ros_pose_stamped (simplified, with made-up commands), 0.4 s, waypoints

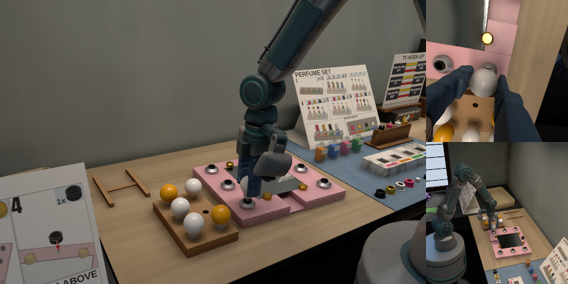R 408 173 86, 1 0 -100, -100 9 -1, 41. Base. Camera -196 572 514, 83 -40 -39, -42 -91 4
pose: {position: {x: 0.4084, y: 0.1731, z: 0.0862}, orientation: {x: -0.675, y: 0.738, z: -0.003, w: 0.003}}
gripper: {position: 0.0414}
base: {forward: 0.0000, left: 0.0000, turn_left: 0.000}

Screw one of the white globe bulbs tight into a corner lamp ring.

pose: {position: {x: 0.4190, y: 0.1902, z: 0.0837}, orientation: {x: -0.237, y: 0.972, z: 0.001, w: 0.001}}
gripper: {position: 0.0317}
base: {forward: -0.0001, left: -0.0001, turn_left: 0.000}
